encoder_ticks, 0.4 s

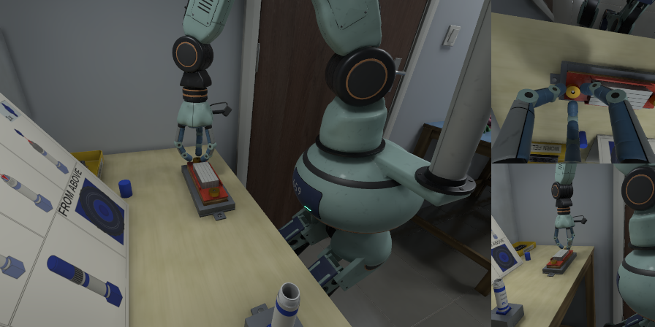R joints 20 17 131 10 24 -104, 311 -123 59, 0 1 -100, 25 97 1, 26, tips 0 -21 147, 18 10 147, -19 10 147. Torso joints 200. Base. Camera 360 469 337, -27 -85 -45, -96 27 7
2277,2236,3533,2157,2319,862,26,0,-21,147,18,10,147,-19,10,147,200,0,0,2048

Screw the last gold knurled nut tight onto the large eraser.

2277,2248,3534,2163,2306,344,26,0,-21,147,18,10,147,-19,10,147,200,0,0,2048
